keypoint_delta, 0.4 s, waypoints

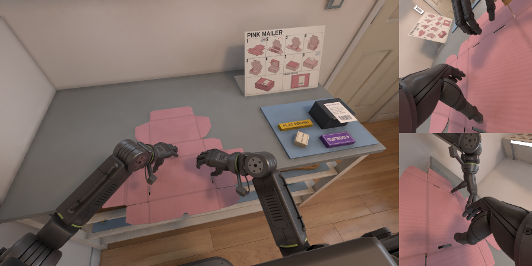R 24 566 303, -31 94 15, -85 -34 41, 40, tips 13 13 104, 18 66 105, 3 66 105, -10 66 102, -23 68 92. L -125 592 348, -12 98 14, -73 1 -68, 81, tips 13 11 103, 18 -89 104, 3 -90 105, -11 -90 102, -24 -88 86. Base. Head -11 50. Camera 622, 0 77 64, 100 0 0

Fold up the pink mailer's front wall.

R505524375435482524453458508t500500500m500499500r500500500l500500500 L502513499t500500500i500501500m500500500 B500500500
